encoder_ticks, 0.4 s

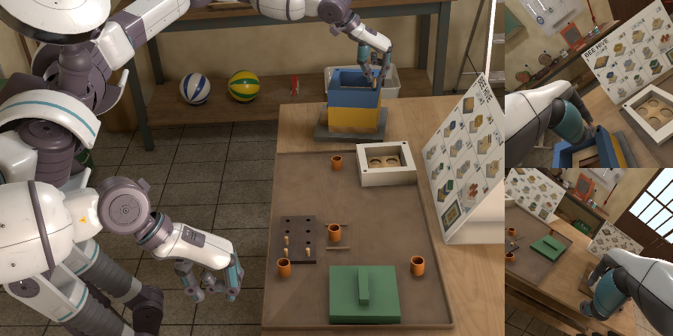R joints 88 122 -63 141 82 -54 37, 396 -499 280, -1 0 -100, 99 -13 -1, 21, tips 21 29 153, 23 86 155, 9 55 93. L joints 128 55 -113 84 87 -46 22, 869 378 222, 1 0 -100, -98 18 -1, 0, tips 21 -45 152, 24 -70 155, 9 -55 80. Torso joints 486. Base. Camera 516 -1236 1054, -3 82 -57, 99 -4 -10
3053,3435,1334,3655,2976,1439,2468,21,21,29,153,23,86,155,9,55,93,3508,2677,764,3009,3033,1525,2303,0,21,-45,152,24,-70,155,9,-55,80,486,0,0,2048

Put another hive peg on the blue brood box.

3053,3435,1334,3655,2976,1439,2468,21,21,29,153,23,86,155,9,55,93,3502,2688,767,3021,3023,1547,2314,0,22,-54,150,26,-61,152,9,-55,80,486,0,0,2048
